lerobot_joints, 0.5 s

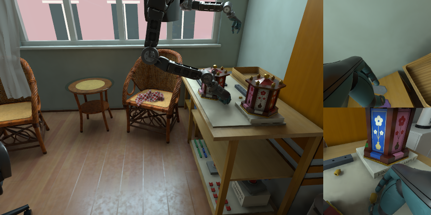R joints -14 12 -13 91 6 -33 53, 442 -179 814, 14 49 -86, 89 -45 -11, 20, tips 15 23 125, 16 71 126, 6 43 74, -10 40 66. L joints -19 79 15 100 54 -59 44, 500 596 1147, 0 0 -100, -87 -50 0, 14, tips 15 -26 124, 15 -68 126, 6 -44 74, -10 -40 66. Torso joints 553. Base. Camera 353 -1399 1375, -23 85 -47, 97 26 0
{"right_j1.pos": -14.0, "right_j2.pos": 11.9, "right_j3.pos": -12.6, "right_j4.pos": 90.7, "right_j5.pos": 6.2, "right_j6.pos": -33.3, "right_j7.pos": 52.8, "right_grip.pos": 20, "right_thumb_x.pos": 15.1, "right_thumb_y.pos": 22.7, "right_thumb_z.pos": 124.5, "right_index_x.pos": 15.5, "right_index_y.pos": 71.1, "right_index_z.pos": 125.7, "right_middle_x.pos": 6.2, "right_middle_y.pos": 43.4, "right_middle_z.pos": 74.3, "right_ring_x.pos": -10.0, "right_ring_y.pos": 40.2, "right_ring_z.pos": 66.4, "left_j1.pos": -18.7, "left_j2.pos": 78.7, "left_j3.pos": 14.6, "left_j4.pos": 99.9, "left_j5.pos": 53.6, "left_j6.pos": -59.1, "left_j7.pos": 44.3, "left_grip.pos": 15, "left_thumb_x.pos": 15.0, "left_thumb_y.pos": -26.3, "left_thumb_z.pos": 124.4, "left_index_x.pos": 15.4, "left_index_y.pos": -67.5, "left_index_z.pos": 125.6, "left_middle_x.pos": 6.3, "left_middle_y.pos": -43.9, "left_middle_z.pos": 74.2, "left_ring_x.pos": -9.9, "left_ring_y.pos": -39.9, "left_ring_z.pos": 65.8, "t1.pos": 552.7, "forward.pos": 0.0, "left.pos": 0.0, "turn_left.pos": 0.0}

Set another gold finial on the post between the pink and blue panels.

{"right_j1.pos": -12.9, "right_j2.pos": 12.5, "right_j3.pos": -14.2, "right_j4.pos": 88.6, "right_j5.pos": 5.4, "right_j6.pos": -32.0, "right_j7.pos": 54.7, "right_grip.pos": 12, "right_thumb_x.pos": 15.1, "right_thumb_y.pos": 28.7, "right_thumb_z.pos": 124.5, "right_index_x.pos": 14.6, "right_index_y.pos": 65.5, "right_index_z.pos": 125.3, "right_middle_x.pos": 6.1, "right_middle_y.pos": 43.4, "right_middle_z.pos": 73.7, "right_ring_x.pos": -9.9, "right_ring_y.pos": 40.5, "right_ring_z.pos": 66.2, "left_j1.pos": -18.8, "left_j2.pos": 78.6, "left_j3.pos": 14.8, "left_j4.pos": 99.9, "left_j5.pos": 53.6, "left_j6.pos": -59.2, "left_j7.pos": 44.2, "left_grip.pos": 14, "left_thumb_x.pos": 15.0, "left_thumb_y.pos": -25.8, "left_thumb_z.pos": 124.3, "left_index_x.pos": 15.3, "left_index_y.pos": -67.2, "left_index_z.pos": 125.6, "left_middle_x.pos": 6.1, "left_middle_y.pos": -43.6, "left_middle_z.pos": 73.7, "left_ring_x.pos": -9.9, "left_ring_y.pos": -39.9, "left_ring_z.pos": 65.9, "t1.pos": 552.6, "forward.pos": -0.1, "left.pos": 0.0, "turn_left.pos": 0.0}
